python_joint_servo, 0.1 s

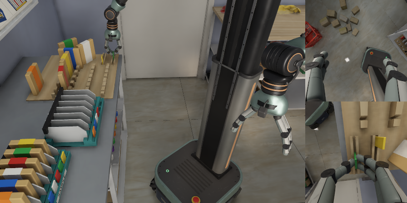R joints -31 50 52 81 -37 -10, 128 -664 59, 7 -5 -100, 81 -59 8, 0, tips 0 -10 145, 12 7 147, -12 8 146. L joints -49 17 136 0 -79 116, 203 307 222, 16 16 -97, 21 -97 -12, 126, tips 0 75 145, 12 -74 147, -12 -74 147. Torso joints 935. Base. Camera 724 472 741, -47 -60 -65, -78 62 0
right.servo_j([-0.545, 0.873, 0.903, 1.422, -0.644, -0.180])
right.gripper.move(0.000)
right.move_thumb(0.000, -0.010, 0.145)
right.move_index(0.012, 0.007, 0.147)
right.move_middle(-0.012, 0.008, 0.146)
left.servo_j([-0.853, 0.305, 2.379, 0.008, -1.386, 2.019])
left.gripper.move(0.126)
left.move_thumb(0.000, 0.075, 0.145)
left.move_index(0.012, -0.074, 0.147)
left.move_middle(-0.012, -0.074, 0.147)
torso.move(0.935)
base.move(0.000, 0.000, 0.000)

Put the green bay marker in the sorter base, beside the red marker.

right.servo_j([-0.612, 0.916, 0.976, 1.445, -0.631, -0.126])
right.move_thumb(0.000, 0.000, 0.140)
right.move_index(0.012, -0.002, 0.143)
right.move_middle(-0.012, 0.000, 0.143)
left.servo_j([-0.853, 0.305, 2.379, 0.007, -1.385, 2.019])
